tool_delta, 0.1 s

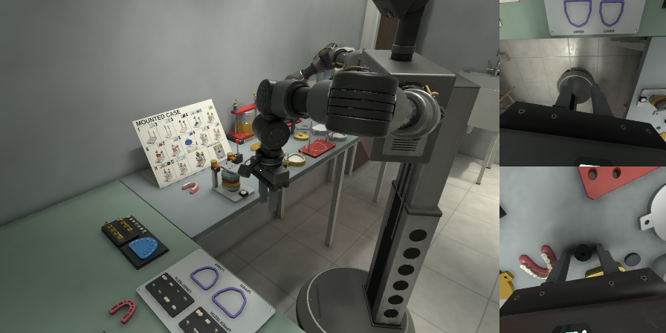R 222 742 1680, -1 100 0, 82 0 57, 50. L 48 505 686, 0 100 0, -52 0 86, 32. Base. Camera 755, 0 50 87, 100 0 0

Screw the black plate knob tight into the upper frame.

R500500500500500500460 L500500500 B500500500
